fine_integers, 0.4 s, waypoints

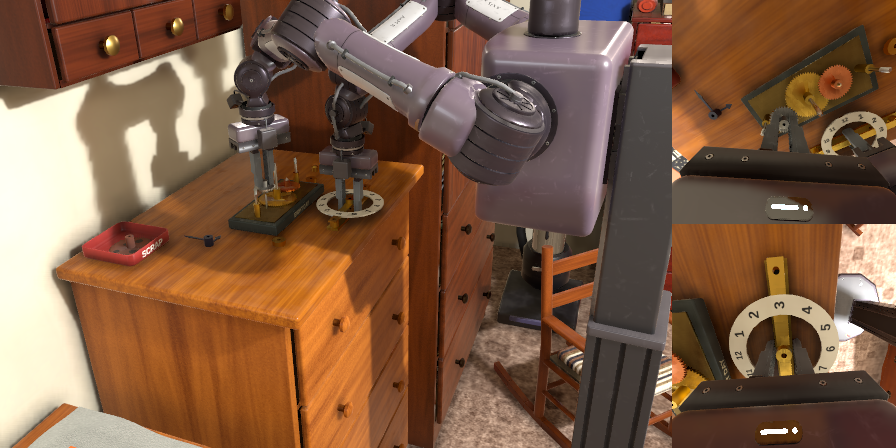R 448 -93 12, 0 0 -100, -100 -8 0, 24. L 586 11 90, 0 0 -100, -51 -86 0, 13. Base. Camera -125 1020 574, 43 -79 -43, -89 -46 -4
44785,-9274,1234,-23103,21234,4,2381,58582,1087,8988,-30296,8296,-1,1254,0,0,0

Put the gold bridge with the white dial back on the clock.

44794,-9293,1253,-23105,21238,-22,998,58562,1069,8118,-30303,8296,-30,35,3,10,-2
